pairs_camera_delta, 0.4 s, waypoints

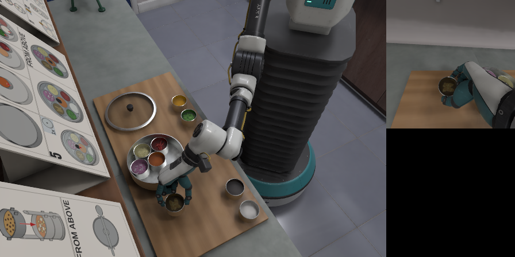R -54 210 850, 5 90 43, -100 6 -2, 34, tips 15 13 124, 15 79 125, 6 43 67, -10 40 60, -21 39 54. Base. Camera 886, -2 -59 -80

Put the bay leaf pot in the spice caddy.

position x=-35 y=-62 z=+2 rotation rx=-0.2 ry=-3.8 rz=-5.3 grip=-15 thumb thumb_x=+1 thumb_y=+16 thumb_z=-2 index index_x=+1 index_y=-15 index_z=-2 middle middle_x=+0 middle_y=+0 middle_z=-3 ring ring_x=+0 ring_y=+1 ring_z=-2 little little_x=+0 little_y=+1 little_z=-3 | base forward=+0 left=+0 turn_left=+0.0
